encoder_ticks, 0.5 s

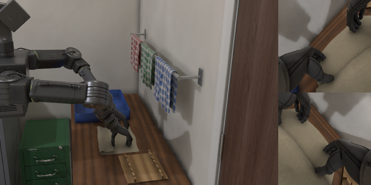R joints 90 18 -125 97 44 -55 102, 523 -31 15, -7 0 -100, 100 6 -7, 54, tips 12 6 104, 18 73 105, 3 73 105, -11 73 102, -23 75 92. L joints 87 34 -120 97 43 -46 80, 548 120 15, -6 1 -100, -98 19 6, 55, tips 12 -6 104, 18 -73 105, 3 -74 105, -10 -74 102, -23 -75 92. Torso joints 704. Base. Camera 205 -1436 781, 26 91 -33, 96 -27 2
3068,2250,631,3152,2550,1420,3203,54,12,6,104,18,73,105,3,73,105,-11,73,102,-23,75,92,3032,2438,683,3156,2532,1530,2962,55,12,-6,104,18,-73,105,3,-74,105,-10,-74,102,-23,-75,92,704,0,0,2048

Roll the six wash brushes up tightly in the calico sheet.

3067,2250,631,3163,2538,1406,3214,63,13,0,105,18,76,105,3,76,105,-11,76,102,-23,77,91,3032,2444,683,3168,2525,1524,2968,63,12,-2,104,18,-76,105,3,-79,105,-10,-76,102,-23,-79,91,704,0,0,2048
